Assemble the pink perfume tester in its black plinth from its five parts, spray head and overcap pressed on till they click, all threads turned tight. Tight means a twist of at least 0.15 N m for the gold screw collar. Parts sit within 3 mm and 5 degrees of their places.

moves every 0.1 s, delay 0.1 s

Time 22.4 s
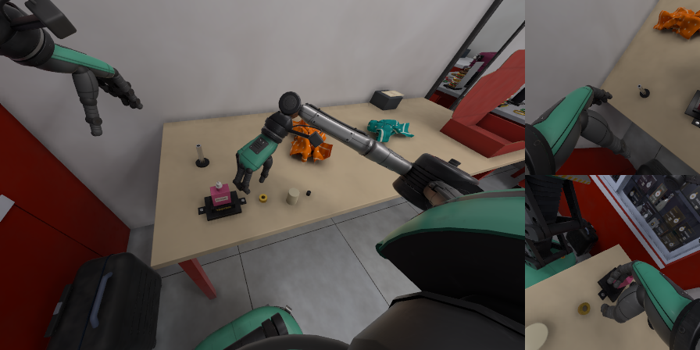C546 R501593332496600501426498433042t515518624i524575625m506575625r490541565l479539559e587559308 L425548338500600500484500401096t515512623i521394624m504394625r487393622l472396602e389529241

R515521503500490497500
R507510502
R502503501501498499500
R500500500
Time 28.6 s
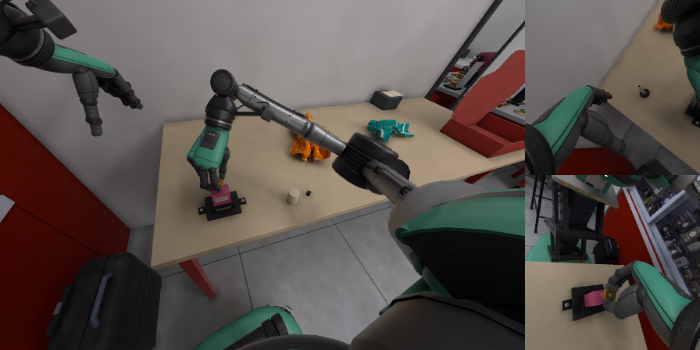C546 R476584326498600505467504406018t514528624i524559625m506561625r490542556l478542551e556557320 L425548338500600500484500401096t515512623i521394624m504394625r487393622l472396602e389529241

R502503499502500504500
R501506499
R500507500
R500508500
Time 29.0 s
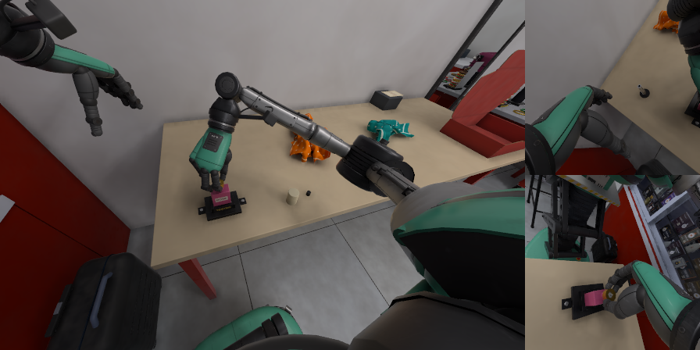C546 R477585326494600507467505406018t515528624i524559625m506561625r490542556l478542551e559558319 L425548338500600500484500401096t515512623i521394624m504394625r487393622l472396602e389529241

hold
hold
hold
R500501500
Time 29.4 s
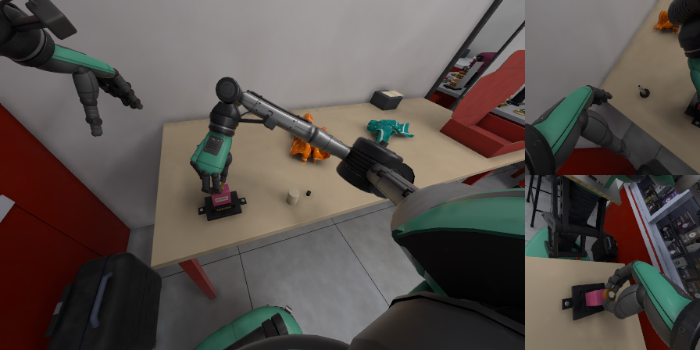C546 R477587326494600507467505406017t515528624i524560625m506561625r490542556l478542551e559558319 L425548338500600500484500401096t515512623i521394624m504394625r487393622l472396602e389529241

hold
R500501500500507500500
R500501499500519500500t501519494
R499501499500534500500
R498501500500548500500e535500492
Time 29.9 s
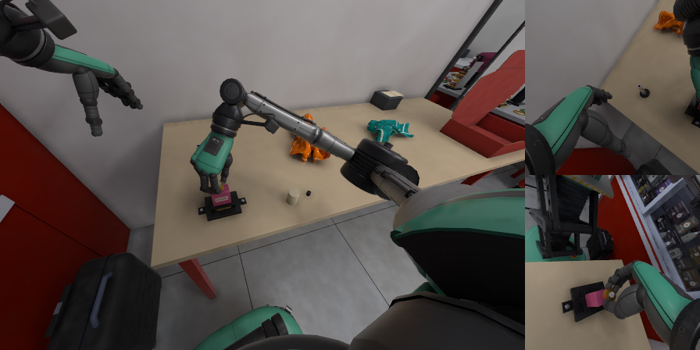C546 R477587326495600509452505412017t515528624i524559625m506561625r490542556l478542551e561559319 L425548338500600500484500401096t515512623i521394624m504394625r487393622l472396602e389529241

R498501500500556500500
R498501500500560500500
R498501501500560500500
R498501501500560500500
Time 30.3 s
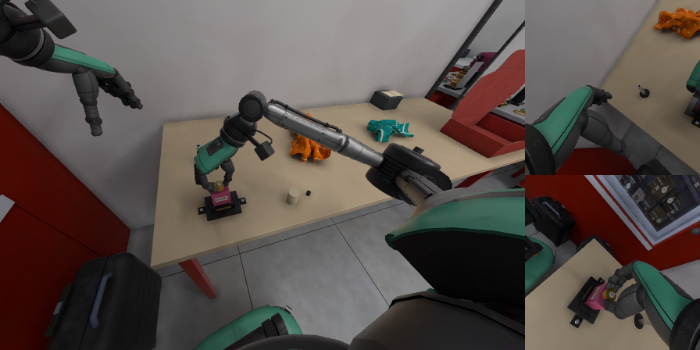C546 R476587326503599510405505470017t515528624i524560625m506561625r490542556l478542551e574558315 L425548338500600500484500401096t515512623i521394624m504394625r487393622l472396602e389529241

R498501501500560501500
R498501502500560501500
R499501502500561500500
R499501503500561500500
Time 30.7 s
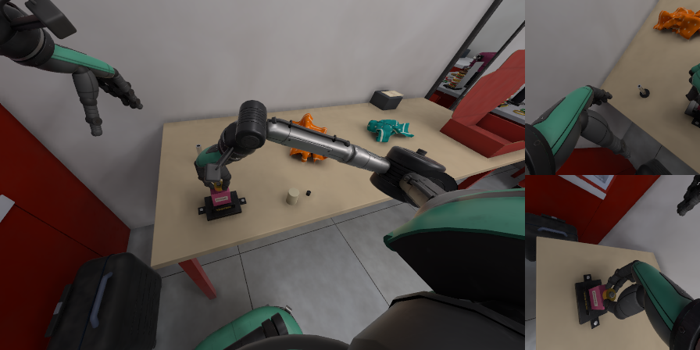C546 R475587326507600504413504548017t515528624i524560625m506561625r490542556l478542551e577559314 L425548338499600500484500401096t515512623i521394624m504394625r487393622l472396602e389529241

R500501503501561499500
R500502503501560499500e450508507
R500502501500556499500e456483514
R500501501500549499500e467450522
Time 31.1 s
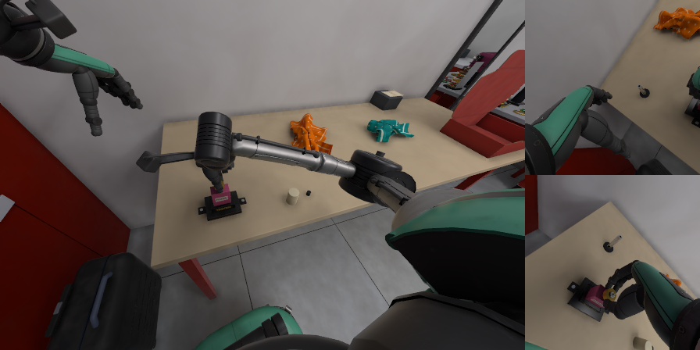C546 R475587327507600497476505597017t514528624i524559625m506561625r490542556l478542551e561564316 L425548338499600500484500401096t515512623i521394624m504394625r487393622l472396602e389529242

R501501502500543499500e473431522
R502501502500545498500e470431515
R502501501500552499500e465439506
R503501501500553499500t504518495m500488494e467453500
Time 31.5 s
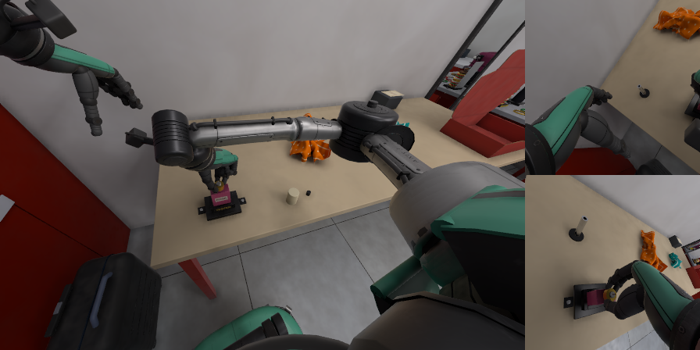C546 R476587327504600493537505593017t514528624i524559625m506561625r490542556l478542551e549542324 L425548338499600500484500401096t515512623i521394624m504394625r487393622l472396602e389529242

R502501501500545499500e475469497
R502500501499531499500t502509498i499497499m500494498e484482497
Rt499500500i500499500m499500500
R500500500500505500500t499500500i500501500m500501500e497493499
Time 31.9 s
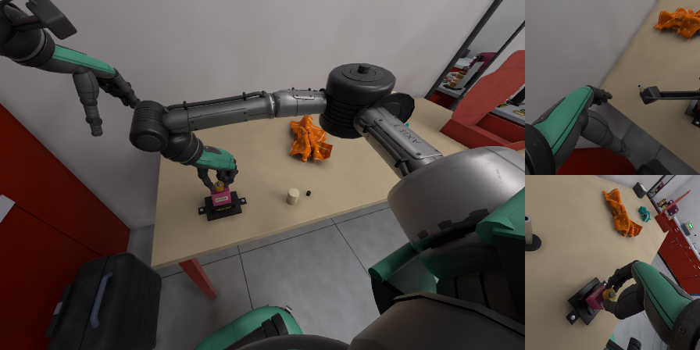C546 R476587327500600491580505560018t514527624i524559625m506561625r490542556l478542551e539528323 L425548338499600500484500401096t515512623i521394624m504394625r487393622l472396602e389529241

Rt499499500i500502500m500502500e498494499
Rt500499500i500503500m500502500
Rt500498499i500503500m500503500
R500500500500494500500t501494499i500509500m500508500r500500503l501498502e502494500
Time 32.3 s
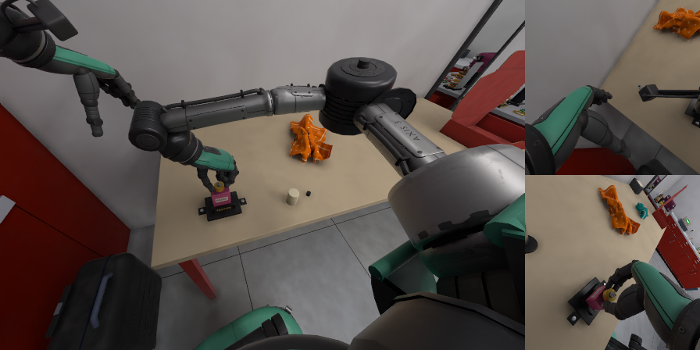C546 R476588327500600492581505559023t513525624i524562625m506564625r490542556l478542551e538526323 L425549338500600500484500401096t515512623i521394624m504394625r487393622l472396602e389529241

R500499499501482500500t501495500i500509500r500499504l500499503e504477498
R499499499502468501500t501498500r500497504l501498506e510465496
R499498499502455501500r500499505l500500504e518468496
R500499498502448501500t501501500l500500502
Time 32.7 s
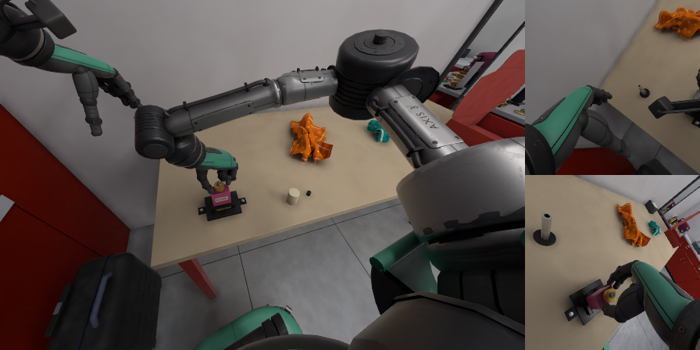C546 R476588327502600494559504580036t514521624i524571625m506571625r490540560l479540556e540518322 L425549338500600500484500401096t515512623i521394624m504394625r487393622l472396602e389529241

R501500497502445501500r500500504l500500502
R500499498501445502500r500500502
R501499499501444503500r500500502
R501499499500444503500l500500501e558506492
